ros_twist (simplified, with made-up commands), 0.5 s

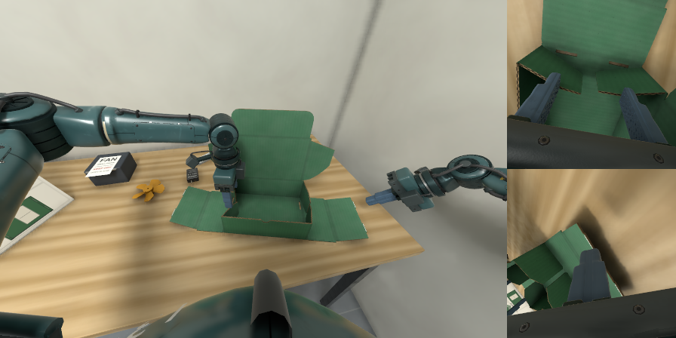R 469 -331 66, 22 58 -78, -34 -71 -62, 0. L 448 95 90, 1 -1 -100, 100 -3 1, 69. Base. Head 4 40. Camera 112 5 473, 76 5 -64, 7 -100 0

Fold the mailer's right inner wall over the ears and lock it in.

right_twist: {linear: {x: 0.006, y: 0.008, z: -0.078}, angular: {x: 0.01, y: 0.00, z: 0.00}}
right_gripper: {position: 0.000}
left_twist: {linear: {x: 0.000, y: 0.000, z: 0.000}, angular: {x: 0.00, y: 0.00, z: 0.00}}
left_gripper: {position: 0.070}
cmd_vel: {linear: {x: 0.000, y: 0.000}, angular: {z: 0.000}}
head: {pan: 0.00, tilt: 0.00}
